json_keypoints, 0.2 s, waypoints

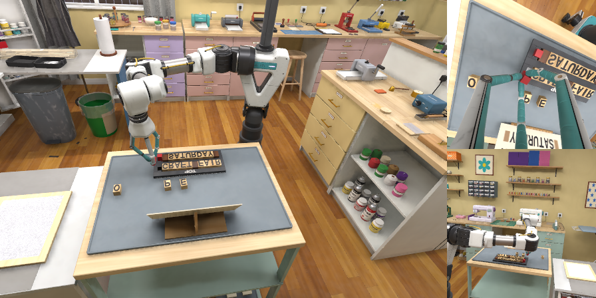R 545 -424 83, -12 2 -99, -11 99 3, 12, tips 0 -5 199, 16 9 200, -13 7 200. Base. Camera 1223 -127 721, -78 -2 -63, -8 99 6
{"arm": {"points": [559.9, -426.6, 202.4, 546.9, -440.3, 82.8, 543.3, -408.5, 83.9], "thumb": [0.0, -4.8, 198.7], "index": [15.6, 8.7, 199.6], "middle": [-13.1, 6.7, 199.9]}, "base": [0.0, 0.0, 0.000]}

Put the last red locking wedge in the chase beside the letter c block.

{"arm": {"points": [554.3, -409.7, 188.7, 537.2, -419.0, 69.8, 532.2, -399.7, 70.7], "thumb": [0.0, -1.5, 197.7], "index": [6.7, 5.8, 197.2], "middle": [-3.9, 4.0, 197.3]}, "base": [0.1, -0.1, 0.000]}
